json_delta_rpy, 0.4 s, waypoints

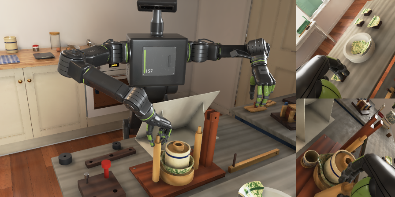R 459 -78 966, 1 0 -100, -33 94 -1, 19, tips 12 25 124, 23 57 124, 6 62 125, -10 43 56, -22 42 51. L 411 336 1098, 0 0 -100, -99 14 0, 54, tips 15 -12 124, 24 -81 126, 6 -82 125, -10 -40 66, -22 -39 60. Base. Camera 1284 -286 1483, -91 18 -37, 19 98 3

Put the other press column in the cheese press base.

{"right": {"position": {"x": 5.2, "y": -1.5, "z": -0.6}, "rotation": {"roll": -0.2, "pitch": 0.9, "yaw": 7.7}, "grip": 0.22, "thumb": {"thumb_x": 0.1, "thumb_y": -2.3, "thumb_z": 0.1}, "index": {"index_x": 0.2, "index_y": 1.9, "index_z": 0.1}, "middle": {"middle_x": 0.3, "middle_y": 2.2, "middle_z": 0.1}, "ring": {"ring_x": -0.2, "ring_y": -0.6, "ring_z": 0.2}, "little": {"little_x": 0.4, "little_y": 0.0, "little_z": 0.1}}, "left": {"position": {"x": -1.6, "y": 0.1, "z": 0.6}, "rotation": {"roll": 0.0, "pitch": -0.1, "yaw": 0.0}, "thumb": {"thumb_x": 0.4, "thumb_y": 0.2, "thumb_z": 0.0}, "index": {"index_x": -0.1, "index_y": -0.2, "index_z": 0.0}, "ring": {"ring_x": 0.0, "ring_y": 0.1, "ring_z": -0.1}, "little": {"little_x": 0.2, "little_y": 0.0, "little_z": 0.1}}, "base": {"forward": 0.0, "left": -0.1, "turn_left": 0.0}}
